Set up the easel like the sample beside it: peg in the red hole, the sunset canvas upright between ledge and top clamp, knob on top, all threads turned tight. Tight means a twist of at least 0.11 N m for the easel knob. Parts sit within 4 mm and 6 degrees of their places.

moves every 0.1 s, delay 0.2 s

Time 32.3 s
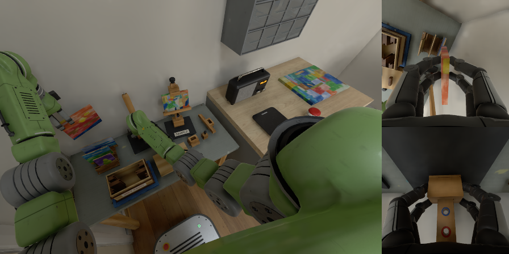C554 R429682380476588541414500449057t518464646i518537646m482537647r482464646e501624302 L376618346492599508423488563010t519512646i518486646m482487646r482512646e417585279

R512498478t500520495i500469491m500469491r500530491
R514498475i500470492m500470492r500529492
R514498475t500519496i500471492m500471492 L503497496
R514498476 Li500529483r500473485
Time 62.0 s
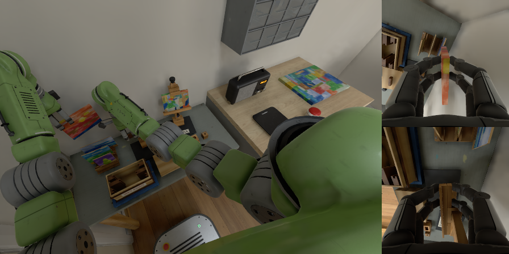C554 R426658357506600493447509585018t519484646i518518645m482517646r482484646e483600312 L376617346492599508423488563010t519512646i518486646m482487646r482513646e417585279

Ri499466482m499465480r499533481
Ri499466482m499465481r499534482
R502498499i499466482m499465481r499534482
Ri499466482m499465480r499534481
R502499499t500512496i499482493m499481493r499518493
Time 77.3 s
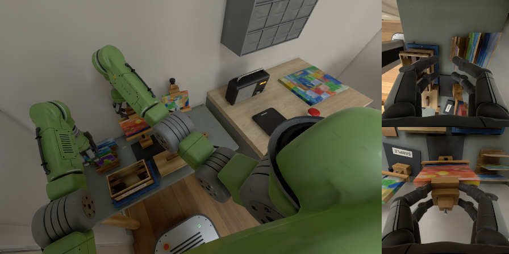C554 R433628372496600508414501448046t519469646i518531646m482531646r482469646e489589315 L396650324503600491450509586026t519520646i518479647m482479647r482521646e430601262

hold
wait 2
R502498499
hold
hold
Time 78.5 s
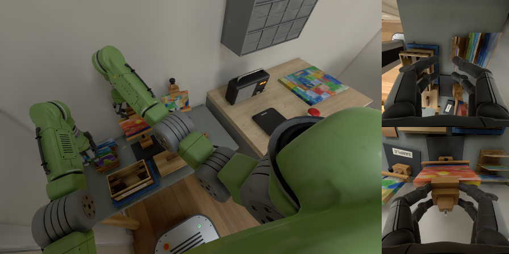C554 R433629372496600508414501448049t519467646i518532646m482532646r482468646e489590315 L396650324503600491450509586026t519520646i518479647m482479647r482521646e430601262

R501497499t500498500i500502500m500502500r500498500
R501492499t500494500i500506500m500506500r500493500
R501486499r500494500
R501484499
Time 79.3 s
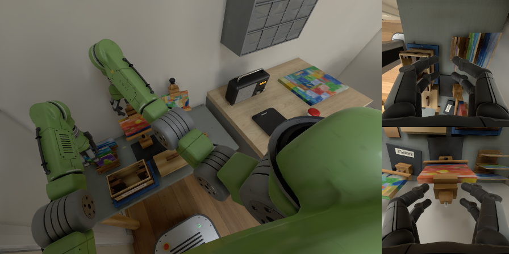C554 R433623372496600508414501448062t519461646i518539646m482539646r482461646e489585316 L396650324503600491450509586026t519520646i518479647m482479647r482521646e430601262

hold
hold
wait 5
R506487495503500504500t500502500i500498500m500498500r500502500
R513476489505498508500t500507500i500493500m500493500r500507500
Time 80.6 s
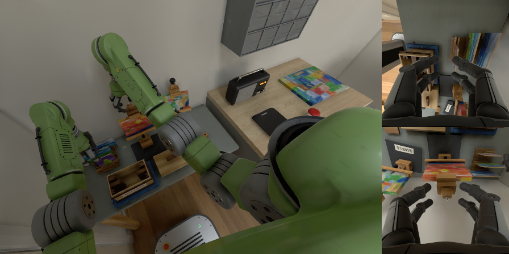C554 R440615368484598516419496442046t519470646i518532647m482531646r482469647e500593308 L396650324503600491450509586026t519520646i518479647m482479647r482521646e430601262

R552533486504475497500t500510497i500485496m500485496r500515496
R549539487503476495500t500503500i500497500m500497500r500503500
R547541487502477494500t500503501i500496501m500497501r500504501
R546543487501479493500t500505499i500492498m500492498r500508498
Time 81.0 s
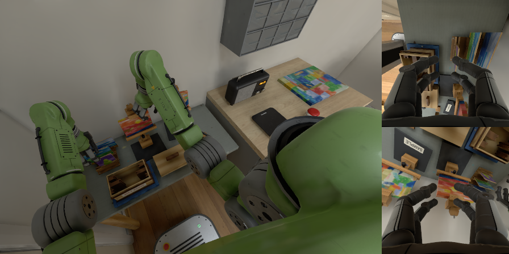C554 R460624361477596517443501418024t519480645i518520645m482520645r482480645e516605297 L395650325503600491450509586026t519520646i518479647m482479647r482521646e429601263

R545544487500480493500t500499501i500500501m500501501r500500501
R544544487500481493500t500499501m500501501
R543544487499483493500t500497501
R542545487498484492500
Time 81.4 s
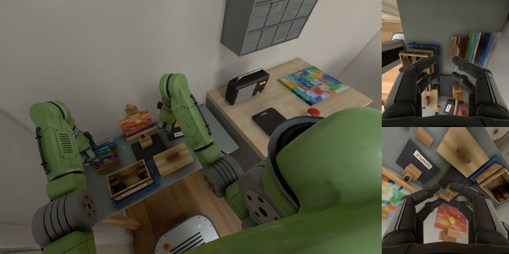C554 R479642356481597512470506405018t519482646i518516646m482517645r482484646e528614286 L395650325503600491450509586026t519520646i518479647m482479647r482521646e429601263

R541545487498485492500
R540546486498486492500
R539544486497488492500
R537542486496489492500
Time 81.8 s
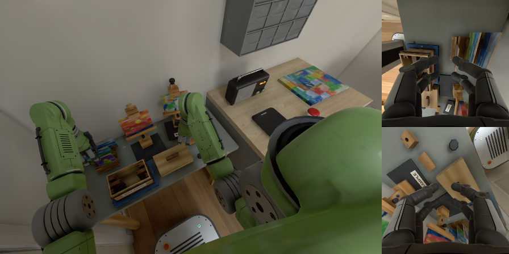C554 R497661351489599506493506400023t519480646i518519647m482519647r482481647e534619277 L395650325503600491450509586026t519520646i518479647m482479647r482521646e429601263

R531536488497492493500
R523527491498494495500
R514515494499496497500
R506506497
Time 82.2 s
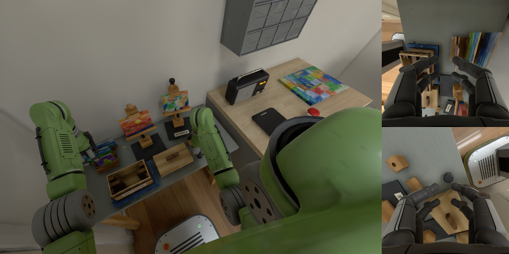C554 R511677346498600500508501400023t519480646i518519647m482519647r482481647e537622272 L395650325503600491450509586026t519520646i518479647m482479647r482521646e429601263

hold
hold
hold
hold
hold
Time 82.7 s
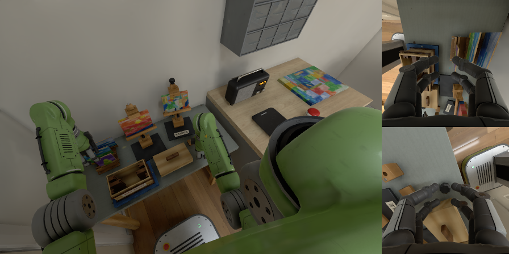C554 R513680345500600500511500401023t519480646i518519647m482519647r482481647e537622272 L395650325503600491450509586026t519520646i518479647m482479647r482521646e429601263

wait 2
R499508500
R499516500
R499519499
R500516499501500499500
R500513499
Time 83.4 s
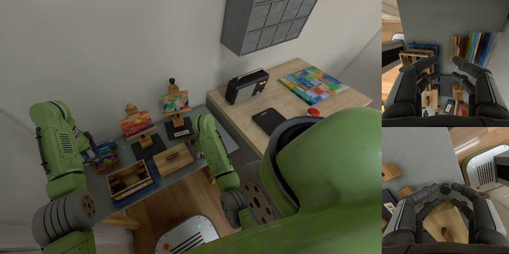C554 R513684345500600500510500401023t519480646i518519647m482519647r482481647e537624272 L395650325503600491450509586026t519520646i518479647m482479647r482521646e429601263

R501509498
R501505499
hold
hold
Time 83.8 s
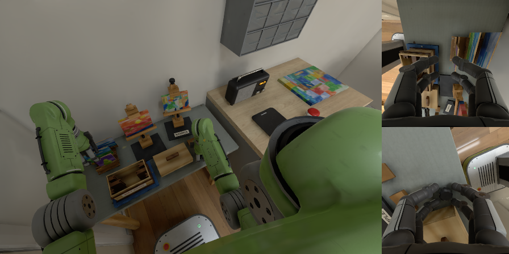C554 R513689345501600500511500401023t519480646i518519647m482519647r482481647e537626272 L395650325503600491450509586026t519520646i518479647m482479647r482521646e429601263

hold
Rt500505500i500494500m500495500r500506500
R500499499
Ri500494500m500494500r500506500
Rt500505500i500494500m500494500r500506500
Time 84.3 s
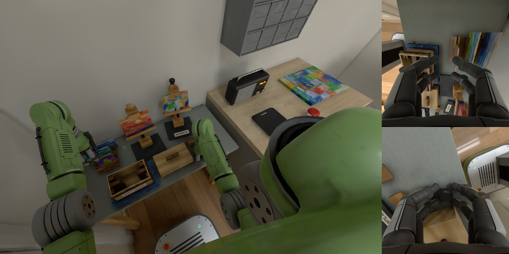C554 R513690345501600500511500401016t519484646i518516647m482516647r482484647e537626272 L395650325503600491450509586026t519520646i518479647m482479647r482521646e429601263

Ri500494500m500494500r500506500
Rt500505501i500494500m500494500r500506500
Rt500505500i500494499m500494499r500506499
Rt500505500i500499499m500499499r500501499
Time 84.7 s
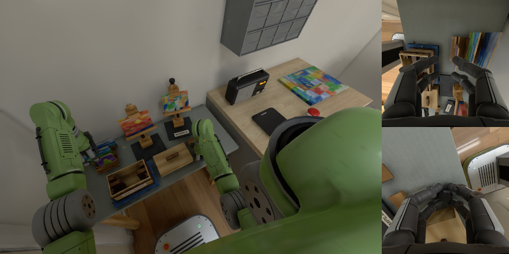C554 R513690345501600500511500401005t519489647i518510647m482510647r482490647e537626272 L395650325503600491450509586026t519520646i518479647m482479647r482521646e429601263

Rt500502499i500497499m500497499r500504498
Rt500511494i500482491m500482491r500519491
Rt500520488i500468480m500468481r500532481
Ri500471482m500471482r500530482
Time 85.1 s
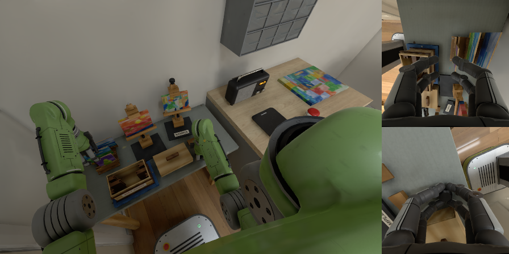C554 R513690345501600500511500401000t519493646i518507646m482508646r482492647e537626272 L395650325503600491450509586026t519520646i518479647m482479647r482521646e429601263

hold
R500492499t499518490i500472483m500473483r500529482
R500481499i500471482m500472482r500529481
R496467503501499501500t499519489i500471481m500471482r500530481
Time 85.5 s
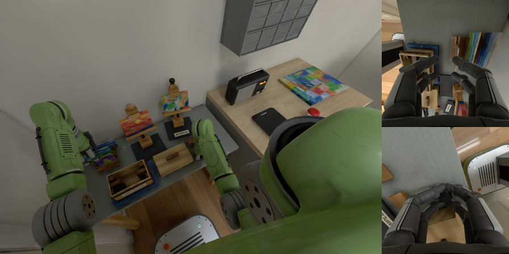C554 R513689345501600500511500401000t519495645i518505645m482505645r482495646e537625271 L395650325503600491450509586026t519520646i518479647m482479647r482521646e429601263

R488456509502496502500i500470480m500471481r500531480
R480450515503493502500t500522486i500467477m500468477r500534476
R475449519504490502500t500524485i500464474m500465475r500536474
R471449522505490502500
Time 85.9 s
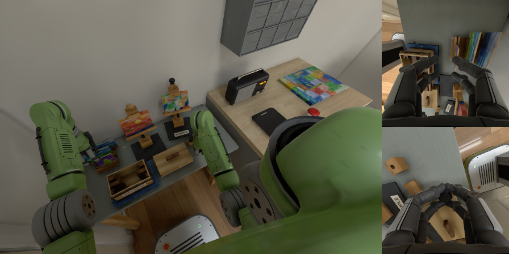C554 R508672349499600503516503401000t519495645i518504645m482505645r482495646e536621275 L395650325503600491450509586026t519520646i518479647m482479647r482521646e429601263

R468450522505490502500
R465452521505490502500
R463454521504490502500
R461456521503491502500e477481534
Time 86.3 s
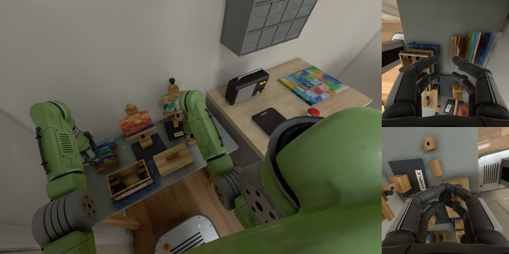C554 R495652358495599510530511405000t519495645i518504645m482504645r482495645e530613285 L395650325503600491450509586026t519520646i518479647m482479647r482521646e429601263

R459457521503491501500
R457460520502491500500
R455460519502491500500
R453462518501491500500
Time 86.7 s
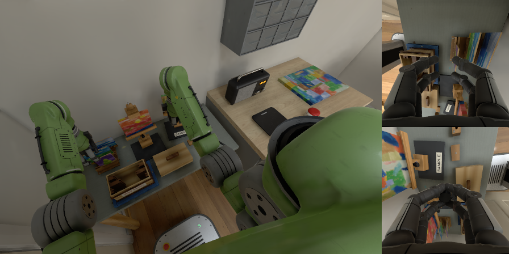C554 R478634367493599512542514410000t519495645i518504645m482504645r482495645e519602299 L395649325503600491450509586026t519520646i518479647m482479647r482521646e429601263

R451464517500491499500
R450466515498492498500
R448467513497492498500
R448470509496492498500
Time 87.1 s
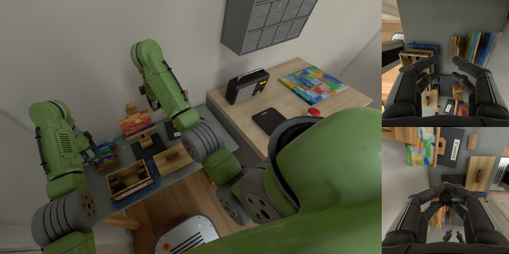C554 R458619375494599510553512416000t519495645i518504645m482504645r482495645e505586311 L395649324503600491450509586026t519520646i518479647m482479647r482521646e429601263

R452474504494493497500
R458477501493493497500e463460523
R466481498494494498500
R474486496494496498500
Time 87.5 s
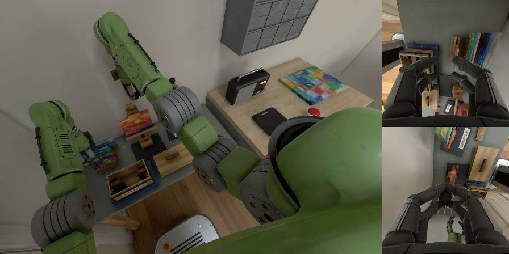C554 R438608377499600501562501422000t519495645i518504645m482504645r482495645e489567321 L396650324503600491450509586026t519520646i518479647m482479647r482521646e430601262

R486492497
R496497498499499500500
hold
R503499499
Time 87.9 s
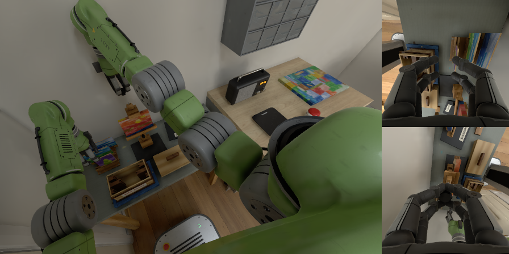C554 R430604376502600495565495425000t519495645i518504645m482504645r482495645e482557325 L396650324503600491450509586026t519520646i518479647m482479647r482521646e430601262

hold
hold
hold
hold
R503500498
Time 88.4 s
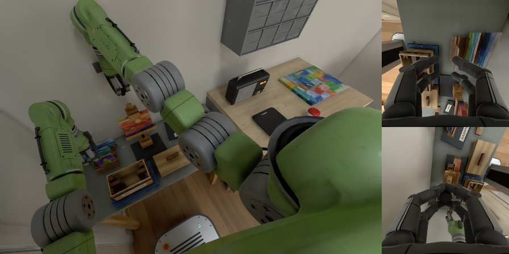C554 R430604376501600495566495425000t519495645i518504645m482504645r482495645e482557325 L396650324503600491450509586026t519520646i518479647m482479647r482521646e430601262

R504500497
hold
hold
hold
R504508497499500501500
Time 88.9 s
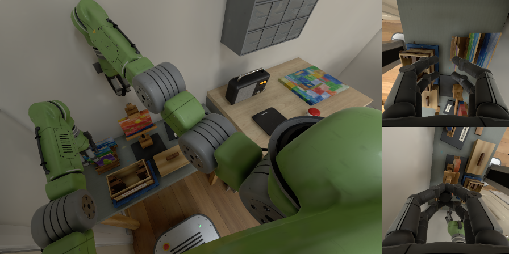C554 R430604376501600495566496425000t519495645i518504645m482504645r482495645e483558324 L396649324503600491450509586026t519520646i518479647m482479647r482521646e430601262

R506517496499500502500
R506520496499500502500
R505516497499500502500
R504512497
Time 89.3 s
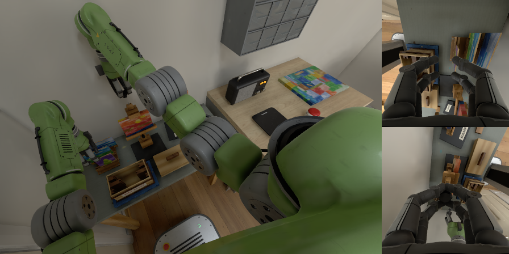C554 R431608375500600494566496425000t519495645i518504645m482504645r482495645e484564324 L396650324503600491450509586026t519520646i518479647m482479647r482521646e430601262

R503509497
R502507497
R502506497
R502504498
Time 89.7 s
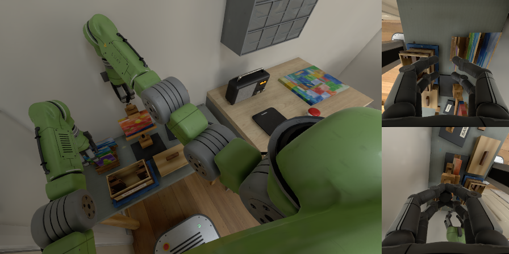C554 R432614374498600493566496425000t519495645i518504645m482504645r482495645e485568323 L396649324503600491450509586026t519520646i518479647m482479647r482521646e430601262

hold
hold
hold
R502499498500510500500
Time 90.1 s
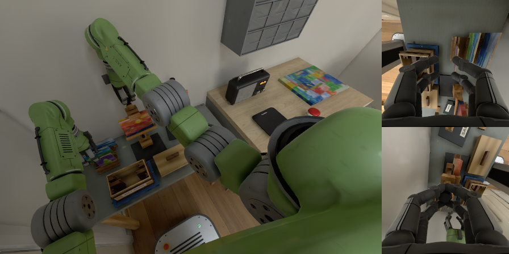C554 R432615374498600493566496425000t519495645i518504645m482504645r482495646e485569323 L396649324503600491450509586026t519520646i518479647m482479647r482521646e430601262

R502499498500521499500
R502499499499536498500
R501499499499548497500e497504503
R501499499499555497500e499501503
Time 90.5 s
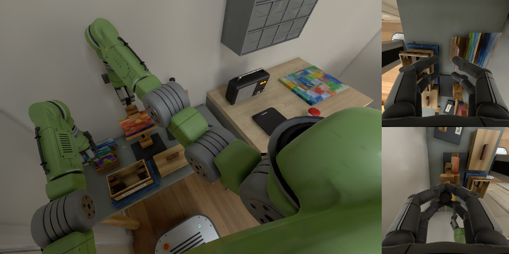C554 R432615374498600493542495409000t519495645i518504645m482504645r482495646e485571323 L396649324503600491450509586026t519520646i518479647m482479647r482521646e430601262

R501499498499556497500e499500502
R502499498499556497500e500500501
R502499498499556497500
R502499499499556497500e499502503
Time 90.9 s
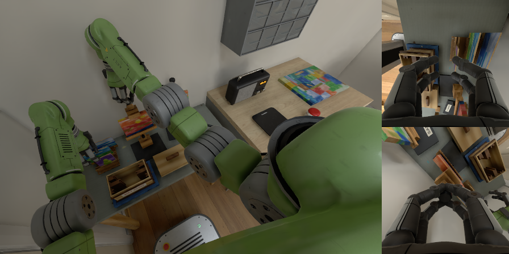C554 R432615374498600493465493407000t519495645i518504645m482504645r482495646e485571323 L396649324503600491450509586026t519520646i518479647m482479647r482521646e430601262

R502499499499556497500e499499503
R502499499499555497500e499497501 Le499500502
R502499499499556497500e499500502
R502499499499556497500e499501503
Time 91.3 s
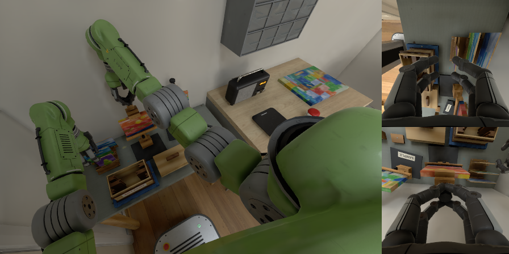C554 R432616374498600493408496460000t519495645i518504645m482504645r482495646e485573324 L396650324503600491450509586026t519520646i518479647m482479647r482521646e430602262

R502499499499556496500e499501502
R502499498499556496500e499498501 Le499496502
R501499498499556496500i500465474e499499502
R501499498499556497500e499500501 Le499500502
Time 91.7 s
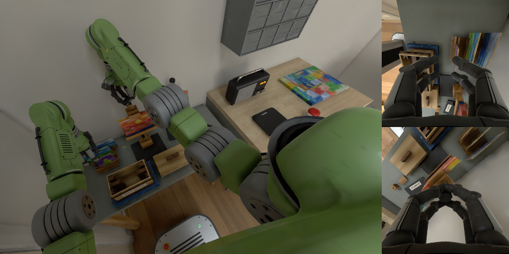C554 R432616374498600493408501538000t519495645i518504645m482504645r482495645e485572324 L396650324503600491450509586026t519520646i518479647m482479647r482521646e430601262

R502499498499556497500e499502502
R502499498499556497500r500536474
R502500499499552497500
R502500499499533498500
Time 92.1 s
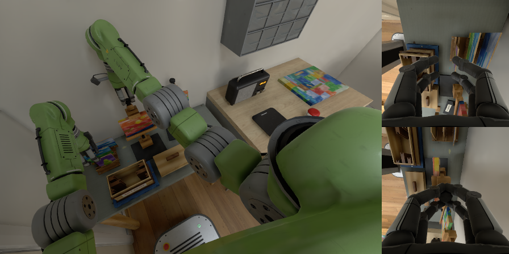C554 R432616374498600493463506593000t519495645i518504645m482505645r482495645e485573324 L396650324503600491450509586026t519520646i518479647m482479647r482521646e430601262

R502499499500513499500
hold
R501499498500500501500
hold
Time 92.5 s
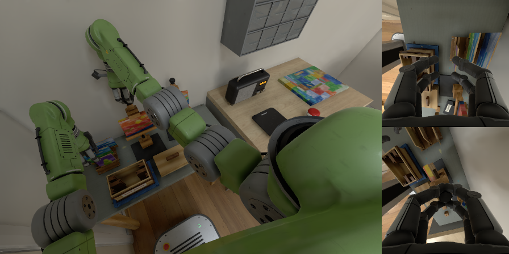C554 R432616374499600493492506600000t519495645i518504645m482505645r482495645e484575324 L396650324503600491450509586026t519520646i518479647m482479647r482521646e430601262

hold
R502499498500499500500m500466475
R502499498500497500500t499516490i500474483m500475484r500526483
R502499498500492501500t500502498i500494496m500494496r500506496
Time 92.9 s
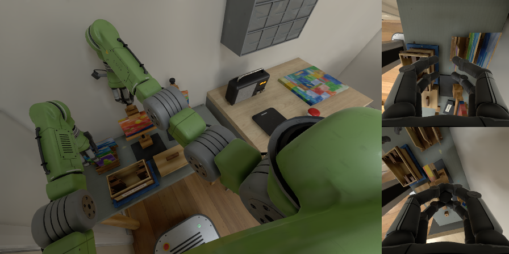C554 R432616374499600493492507599000t519495645i518504645m482505645r482495645e484575324 L396650324503600491450509586026t519520646i518479647m482479647r482521646e430601262

R502499499500484502500t500491501i500510501m500510501r500491501
R502499499501468502500t500490502i500511502m500511502r500489502
R501499499501454503500i500511501
R501499499501446503500i500507501m500508502
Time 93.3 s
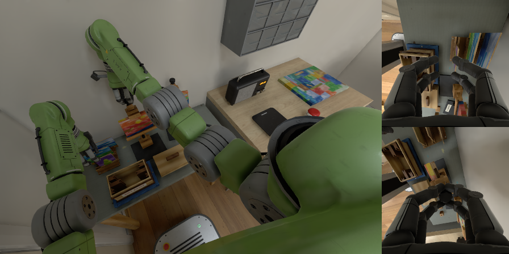C554 R432616374499600493467506594008t519488646i518512646m482510645r482489646e484573324 L396650324503600491450509586026t519520646i518479647m482479647r482521646e430601262

R502499499501445503500i500505500m500506501r500498500
R502499499500444503500i500501500m500502500
R501499499500444503500i500498500m500499500
R501498499500444503500e499492501
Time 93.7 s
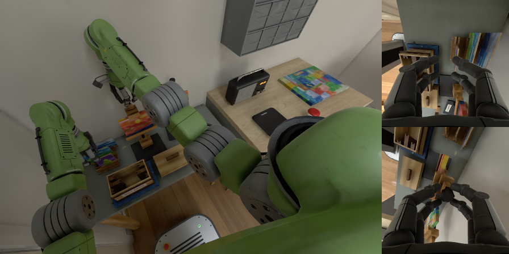C554 R432616374500600493410503544018t519484647i518518647m482518647r482484647e485569323 L396650324503600491450509586026t519520646i518479647m482479647r482521646e430601262

R501499499500445503500
R501499499500445503500e498498502
R501499499500445503500e498500502
R502499499500444503500e498500502
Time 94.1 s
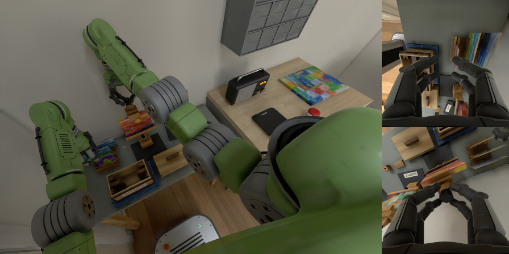C554 R432615375501600493406499466016t519484647i518516647m482516647r482484647e484566323 L396650324503600491450509586026t519520646i518479647m482479647r482521646e430601262

R502498499499444503500e498498502
R502499499499444503500e498498502
R501499499499444503500e498498502
R501499499499445503500
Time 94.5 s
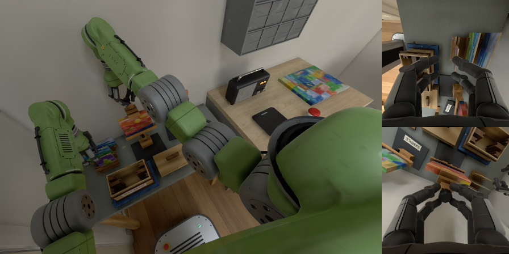C554 R432614375502600494459495409016t519484647i518516647m482516647r482484647e484565324 L396649324503600491450509586026t519520646i518479647m482479647r482521646e430601262

R501499499499445503500e498497502
R502499499499445503500e498501502 Le499497503
R502499499499444503500e498501502
R502498499499444504500e499499501
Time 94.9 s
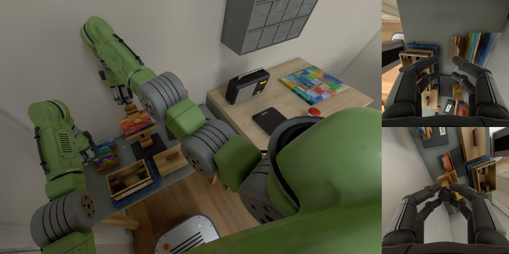C554 R431614375503600493536493407016t519484647i518516647m482516647r482484647e483564324 L396649324503600491450509586026t519520646i518479647m482479647r482521646e430600262

R502500498499448503500e498500502
R502499499499466502500
hold
hold
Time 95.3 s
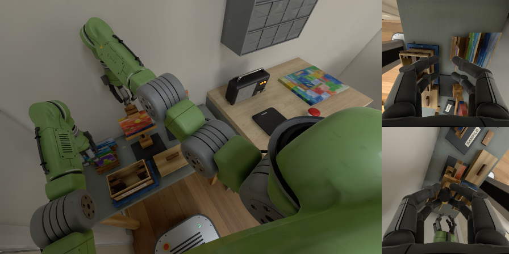C554 R431615375503600494587494451016t519484647i518516647m482516647r482484647e483564324 L396650324503600491450509586026t519520646i518479647m482479647r482521646e430600262

hold
R502499498500501500500t500503500i500497500m500497500r500503500
R502499498500502500500t500506500i500494500m500495500r500505500
R502499498500505500500m500495500r500505500
R502500498501508500500t500506500i500494500m500494500r500505500
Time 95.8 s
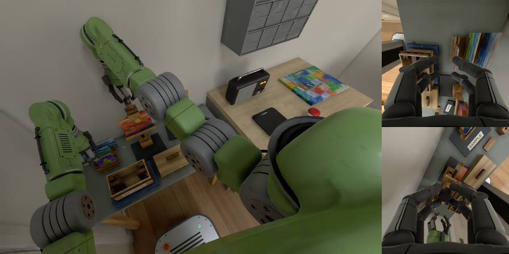C554 R431615375503600494587494452013t519486647i518515647m482515647r482485647e483564324 L396650324503600491450509586026t519520646i518479647m482479647r482521646e430600262

R502500499501514499500t500506500i500494500m500494500r500505500
R502499499501522498500t500506500i500494500m500494500r500505500
R502499499501535498500m500495500r500506500
R502499498502546497500t500509496i500487494m500486494r500513495
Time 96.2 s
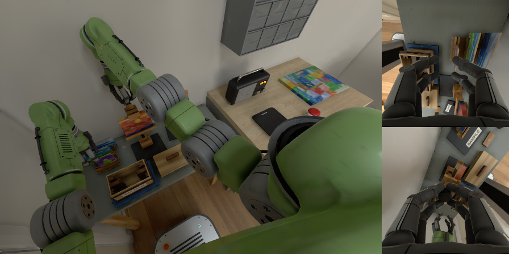C554 R431615375503600494579494439000t519493647i518508647m482509647r482491647e483566324 L396650324503600491450509586026t519520646i518479647m482479647r482521646e430600262

R502500498502553497500t500514492i500480489m500479489r500519490
R502500498502554497500t499517491i500476487m500476487r500522488
R502499499501554497500t499526484i500463475m500464475r500534476e499501503
R502499499501554497500t499529481i500460470m500460470r500538472e500495502 Le499500502
